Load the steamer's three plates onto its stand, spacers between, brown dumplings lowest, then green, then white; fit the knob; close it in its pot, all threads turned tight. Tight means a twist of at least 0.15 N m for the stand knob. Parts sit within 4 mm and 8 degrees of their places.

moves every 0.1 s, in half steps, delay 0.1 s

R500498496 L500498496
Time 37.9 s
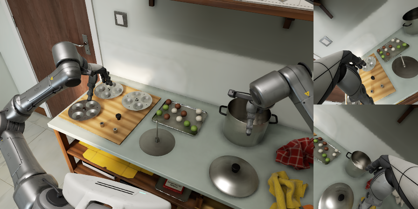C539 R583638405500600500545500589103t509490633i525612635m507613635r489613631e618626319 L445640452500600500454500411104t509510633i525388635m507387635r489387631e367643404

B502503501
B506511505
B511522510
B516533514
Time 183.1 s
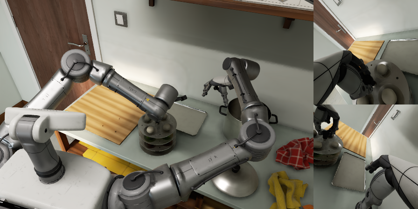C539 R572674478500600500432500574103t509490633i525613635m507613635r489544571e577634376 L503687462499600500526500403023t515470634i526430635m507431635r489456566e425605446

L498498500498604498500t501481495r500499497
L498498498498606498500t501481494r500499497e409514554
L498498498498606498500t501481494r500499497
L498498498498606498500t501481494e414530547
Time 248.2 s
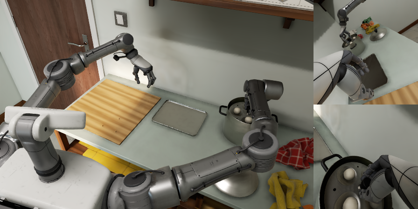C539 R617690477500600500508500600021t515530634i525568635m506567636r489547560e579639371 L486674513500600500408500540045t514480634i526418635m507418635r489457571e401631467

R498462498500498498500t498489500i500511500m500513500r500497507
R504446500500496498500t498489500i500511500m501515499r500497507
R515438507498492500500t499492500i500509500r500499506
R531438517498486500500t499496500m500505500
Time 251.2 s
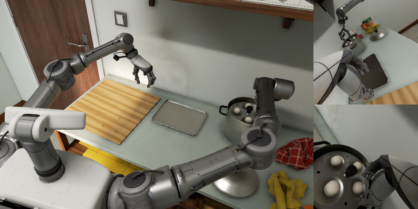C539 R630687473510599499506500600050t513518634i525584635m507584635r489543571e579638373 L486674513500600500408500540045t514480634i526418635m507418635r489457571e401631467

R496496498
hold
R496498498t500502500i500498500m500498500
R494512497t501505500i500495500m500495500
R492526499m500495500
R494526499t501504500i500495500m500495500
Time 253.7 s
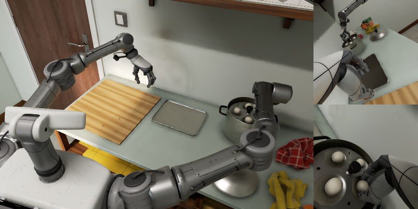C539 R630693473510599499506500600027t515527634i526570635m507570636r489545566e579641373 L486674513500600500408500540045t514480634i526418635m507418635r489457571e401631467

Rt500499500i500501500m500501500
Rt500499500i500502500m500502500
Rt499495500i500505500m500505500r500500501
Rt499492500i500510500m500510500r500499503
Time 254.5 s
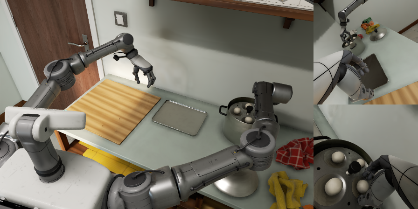C539 R630693473510599499507500600054t513515634i526585635m507586636r489544570e579641373 L486674513500600500408500540045t514480634i526418635m507418635r489457571e401631467

Rt500501500r500500501
Rt500501500r500500501
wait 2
R496490498
R496476498
R491460487500498500500
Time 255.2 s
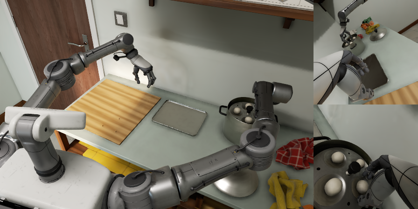C539 R630691473510599499506500600053t513516634i526585635m507586636r489544571e579640374 L486674513500600500408500540045t514480634i526418635m507418635r489457571e401631467

R480446472500494500500
R466440453500488502500e506468450
R454444432500482504500e510466431
R445458419500480504500e510470415
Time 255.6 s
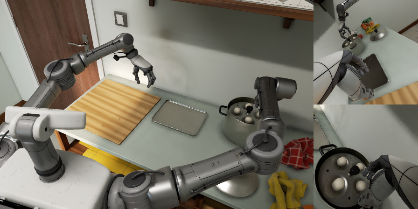C539 R624680464510600500498500600053t513516634i526585635m507586636r489544571e581633361 L486674513500600500408500540045t514480634i526418635m507418635r489457571e401631467

R441476412500478504500
R439494412499476506500
R439508412499476508500
R441524414497478508500
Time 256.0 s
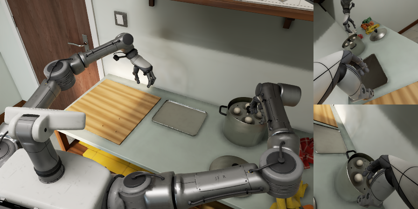C539 R612678446507600502482500598053t513516634i526585635m507586636r489544571e581629340 L486674513500600500408500540045t514480634i526418635m507418635r489457571e401631467

R443536417497478506500
R447548421497478506500
R448558425497480506500
R452562429497480506500
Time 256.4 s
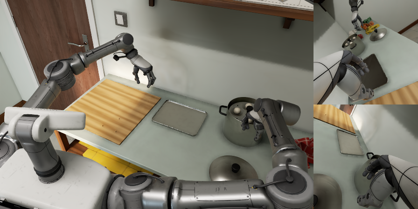C539 R601688429504600501467500594053t513516634i526585635m507586636r489544571e578625325 L486674513500600500408500540045t514480634i526418635m507418635r489457571e401631467

R452564429498480504500
R452564431498482504500
R456560434498484504500
R463548444500486504500
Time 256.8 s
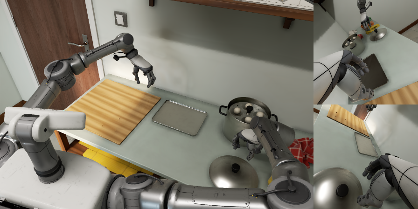C539 R593700417502600501456500590053t513516634i526585635m507586636r489544571e576623318 L486674513500600500408500540045t514480634i526418635m507418635r489457571e401631467

R471534459500490504500
R484518476498494502500
R491508489
R496500498
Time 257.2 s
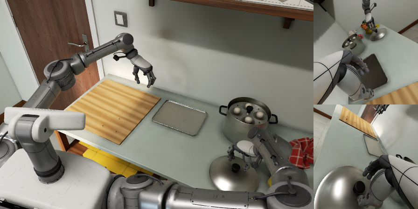C539 R588707409500600500450500587053t513516634i526585635m507586636r489544571e574621314 L486674513500600500408500540045t514480634i526418635m507418635r489457571e401631467

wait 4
R498498500
hold
R498498500
hold
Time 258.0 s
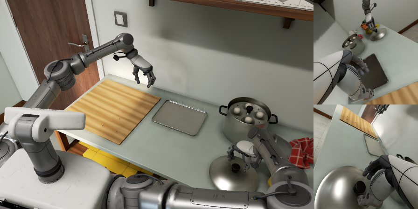C539 R588707410500600500450500587053t513516634i526585635m507586636r489544571e574621314 L486674513500600500408500540045t514480634i526418635m507418635r489457571e401631467

hold
R496512498
R494524499
R496532500
R498530498
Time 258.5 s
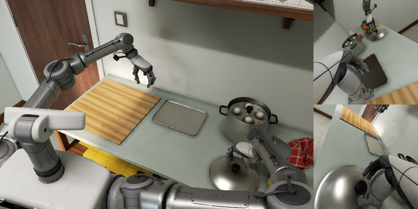C539 R588711410500600500450500587053t513516634i526585635m507586636r489544571e575623316 L486674513500600500408500540045t514480634i526418635m507418635r489457571e401631467

R498524496
R496514498
R496506500
hold
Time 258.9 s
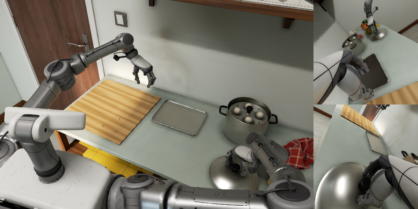C539 R588716410500600500450500587053t513516634i526585635m507586636r489544571e576623317 L486674513500600500408500540045t514480634i526418635m507418635r489457571e401631467

hold
hold
Rt501504500i500497500m500496500
Rt501505500i500495500m500494500
Rt501505500i500495500
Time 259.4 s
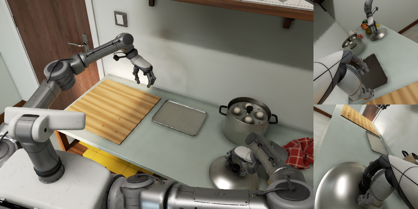C539 R588716410500600500450500587048t513519634i526583635m507583636r489544571e576624317 L486674513500600500408500540045t514480634i526418635m507418635r489457571e401631467

Rt501504500i500495500m500494500
Rt501504500i500495500m500494500
Rt501504500i500495500m500494500
Rt501504500i500495500m500494500
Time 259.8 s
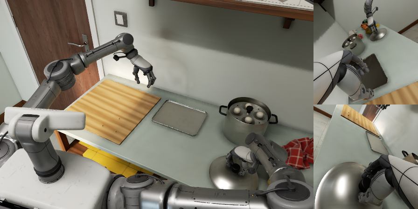C539 R588716410500600500450500587036t514524634i526577635m507575636r489544571e576624317 L486674513500600500408500540045t514480634i526418635m507418635r489457571e401631467

Rt501504500i500495500m500494500
Rt501504500i500495500m500494500
Rt501504500i500495500m500494499
Rt501504500i500495500m500499499
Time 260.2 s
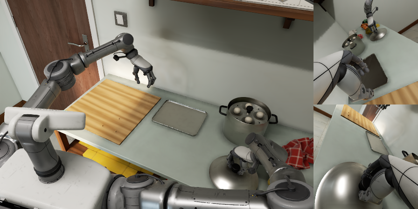C539 R588716410500600500450500587025t515528634i526571635m507569636r489544571e576624317 L486674513500600500408500540045t514480634i526418635m507418635r489457571e401631467

Rt500499500i500495500
Rt500505499i499498499m500497499
R498496498t501510497i499497498m500493498r500500497
Rt501511497
Rt501510498i499496499r500500497
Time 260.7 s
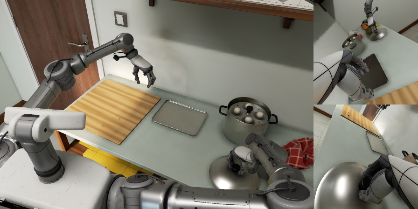C539 R588716410500600500450500587022t515530634i526569635m507567635r489544570e576624317 L486674513500600500408500540045t514480634i526418635m507418635r489457571e401631467

Rt500508498r500500497
Rt500508498i499495499r500500497
R496490498t500509498r500500497
R496482498t500509498r500501497
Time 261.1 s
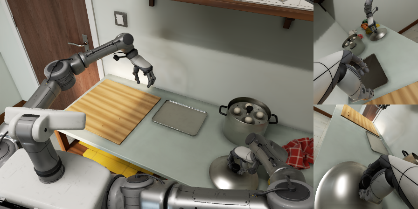C539 R588716410500600500450500587021t515530634i525569635m507567635r489544566e576623317 L486674513500600500408500540045t514480634i526418635m507418635r489457571e401631467

R498466500t500509498r500501497
R500448504t500509498r500501497
R503426510500502500500t500511498i499495499m499494498r500501497
R505408516500506500500t500512497i499494499m499493498
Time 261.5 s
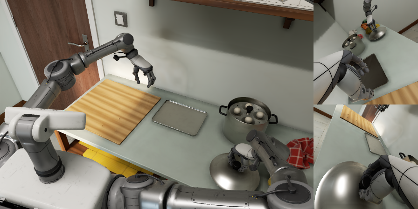C539 R588708410500600500451500587021t515530634i525569635m507567635r489545562e574621315 L486674513500600500408500540045t514480634i526418635m507418635r489457571e401631467

R508396523500508500500t500513497r500501499
R508390525500506500500t500513497r500501499
R511392531500508500500t500513497
R516398542500510500500t500512497i499494498
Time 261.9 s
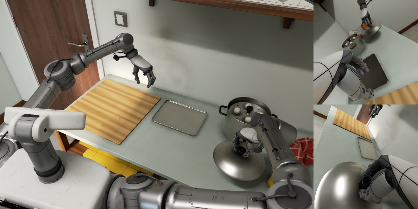C539 R590689414500600500454500589020t515531634i525569635m506566635r489546560e574620314 L486674513500600500408500540045t514480634i526418635m507418635r489457571e401631467

R523416558500514500500t500512497
R531440577502520500500t499512497
R536464592502524500500t499512497e529526585
R540482598500524498500t499512496e526526597
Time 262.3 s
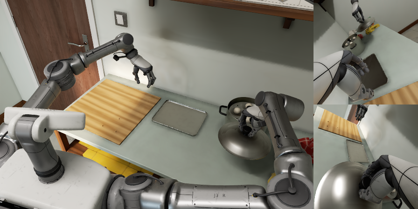C539 R597671429500600500466500594020t515531634i525569635m506566636r489546560e579624327 L486674513500600500408500540045t514480634i526418635m507418635r489457571e401631467

R539492602500526498500t499512496
R539500600502526498500t499512497
R541498600502526498500t499512497
R541498600502526498500t499512497
